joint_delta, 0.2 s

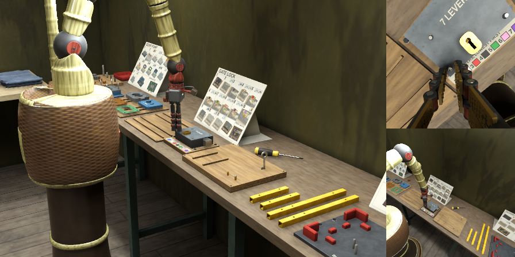R joints -10 19 46 99 0 16 -141, 475 81 73, 0 0 -100, -48 -88 0, 15. Torso joints 410. Base. Camera -19 -1983 801, 25 91 -33, 96 -27 -1

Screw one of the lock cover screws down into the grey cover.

R501501501500497498392485 B500500500
